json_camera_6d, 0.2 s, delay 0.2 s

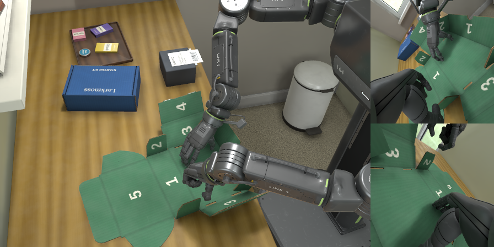R 47 100 1188, -4 69 73, -71 49 -50, 81, tips 13 -10 102, 17 88 105, 3 90 105, -11 90 102, -24 88 86. L 35 174 995, -16 82 55, 48 55 -68, 18, tips 13 -18 90, 14 -61 91, 5 -37 63, -8 -33 55, -18 -33 50. Base. Camera 958, 1 -67 -74
{"right": {"position": [0.047, 0.100, 1.188], "rotation": [0.700, 0.535, -0.472, -0.713, 0.491, -0.501], "gripper": 0.081, "thumb": [0.013, -0.010, 0.102], "index": [0.017, 0.088, 0.105], "middle": [0.003, 0.090, 0.105], "ring": [-0.011, 0.090, 0.102], "little": [-0.024, 0.088, 0.086]}, "left": {"position": [0.035, 0.174, 0.995], "rotation": [0.862, -0.157, 0.482, 0.482, 0.549, -0.683], "gripper": 0.018, "thumb": [0.013, -0.018, 0.090], "index": [0.014, -0.061, 0.091], "middle": [0.005, -0.037, 0.063], "ring": [-0.008, -0.033, 0.055], "little": [-0.018, -0.033, 0.050]}, "base": [0.000, 0.000, 0.000]}

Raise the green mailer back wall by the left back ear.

{"right": {"position": [0.047, 0.107, 1.197], "rotation": [0.701, 0.533, -0.474, -0.713, 0.506, -0.485], "gripper": 0.071, "thumb": [0.014, -0.007, 0.102], "index": [0.018, 0.089, 0.104], "middle": [0.003, 0.088, 0.108], "ring": [-0.011, 0.090, 0.102], "little": [-0.024, 0.088, 0.085]}, "left": {"position": [0.021, 0.204, 1.019], "rotation": [0.859, -0.169, 0.483, 0.489, 0.552, -0.676], "gripper": 0.013, "thumb": [0.014, -0.020, 0.091], "index": [0.014, -0.057, 0.092], "middle": [0.005, -0.037, 0.062], "ring": [-0.008, -0.033, 0.055], "little": [-0.018, -0.032, 0.050]}, "base": [0.000, 0.000, 0.000]}
